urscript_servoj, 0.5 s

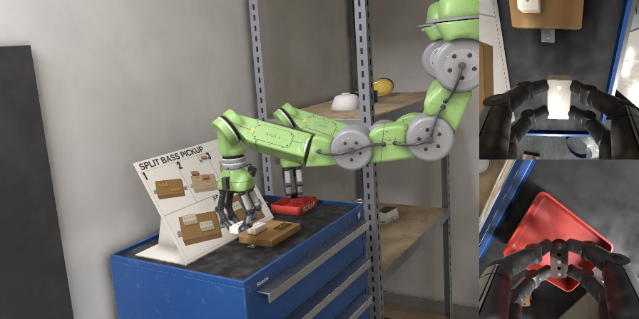R joints 7 5 55 50 124 143 10, 555 -258 1016, -1 0 -100, -29 96 0, 14, tips 19 -15 146, 18 15 146, -18 16 146, -18 -16 146. L joints -3 24 48 36 52 -138 34, 622 171 1051, 0 0 -100, -93 36 0, 22, tips 18 19 145, 18 -19 145, -18 -19 145, -18 19 145. Torso joints 832. Base. Camera 227 1499 1484, 27 -94 -19, -96 -26 -9
servoj([0.1263, 0.0830, 0.9677, 0.8710, 2.1640, 2.4894, 0.1693]) # right
rq_move(227) # right
set_thumb([0.019, -0.015, 0.146]) # right
set_index([0.018, 0.015, 0.146]) # right
set_middle([-0.018, 0.016, 0.146]) # right
set_ring([-0.018, -0.016, 0.146]) # right
servoj([-0.0494, 0.4119, 0.8384, 0.6322, 0.9156, -2.4071, 0.6013]) # left
rq_move(211) # left
set_thumb([0.018, 0.019, 0.145]) # left
set_index([0.018, -0.019, 0.145]) # left
set_middle([-0.018, -0.019, 0.145]) # left
set_ring([-0.018, 0.019, 0.145]) # left
set_torso([0.832])
set_base([0.000, 0.000, 0.0000])

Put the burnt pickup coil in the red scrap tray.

servoj([0.1267, 0.0801, 0.9175, 0.9070, 2.2032, 2.4396, 0.2146]) # right
rq_move(255) # right
set_thumb([0.019, -0.006, 0.142]) # right
set_index([0.018, 0.000, 0.140]) # right
set_middle([-0.018, 0.001, 0.140]) # right
set_ring([-0.018, -0.001, 0.140]) # right
rq_move(241) # left
set_thumb([0.019, -0.006, 0.133]) # left
set_index([0.018, 0.020, 0.123]) # left
set_middle([-0.018, 0.019, 0.124]) # left
set_ring([-0.018, -0.020, 0.123]) # left
set_base([0.000, 0.000, 0.0002])
